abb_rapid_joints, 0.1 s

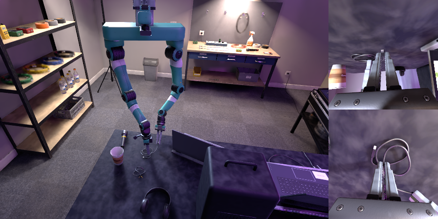R joints -34 20 40 0 -51 -50, 299 -1 29, 13 9 -99, -99 12 -12, 4. L joints -58 -19 67 108 31 -79, 214 80 40, 69 -19 -70, 27 96 0, 8. Torso joints 443. Base. Camera 1301 -33 1097, -82 11 -56, 12 99 3
T_ROB_R: MoveAbsJ [-33.6,19.8,40.1,-0.1,-50.7,-50.0], vmax, fine, tool0;
T_ROB_R: g_MoveTo 4.2;
T_ROB_L: MoveAbsJ [-57.8,-18.9,66.8,108.3,30.6,-78.8], vmax, fine, tool0;
T_ROB_L: g_MoveTo 7.9;
Set_torso [443.5];
Set_base [0.0,0.0,0.0];

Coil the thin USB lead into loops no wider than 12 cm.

T_ROB_R: MoveAbsJ [-33.7,19.7,40.2,-0.2,-50.6,-15.9], vmax, fine, tool0;
T_ROB_R: g_MoveTo 0.0;
T_ROB_L: MoveAbsJ [-47.9,-16.3,64.1,103.0,24.2,-80.6], vmax, fine, tool0;
T_ROB_L: g_MoveTo 0.0;
Set_base [0.0,0.2,0.0];
